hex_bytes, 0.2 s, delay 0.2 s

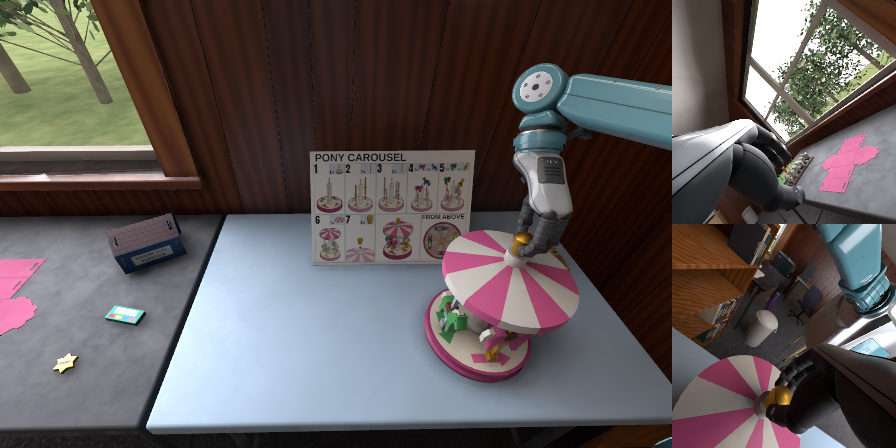R 309 352 362, 0 100 0, -11 0 -99, 23, tips 15 28 124, 22 66 125, 4 67 125. L -573 390 44, -50 76 41, 59 65 -49, 38, tips 15 -20 125, 21 -74 126, 4 -74 126. Base. Head -22 41. Camera 646, 0 66 75, 100 0 0

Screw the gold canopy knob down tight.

8048037FE7FE8009CFE9E8008008008008008008008008008008008008008008009A3800800800800800800800800800800800800800800
